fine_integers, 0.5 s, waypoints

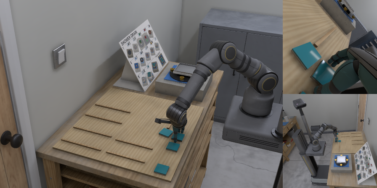R 356 248 25, 1 -3 -100, -2 -100 3, 60, tips 13 3 105, 17 75 105, 4 76 105. Base. Camera 79 1462 947, 30 -81 -50, -93 -36 2
35631,24797,2458,31159,-242,90,5954,1259,333,10457,1742,7528,10526,360,7568,10509,0,0,0

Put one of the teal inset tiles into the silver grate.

35630,24795,2456,31158,-241,88,4279,1271,1146,10458,1738,6566,10526,365,6612,10513,6,2,-4
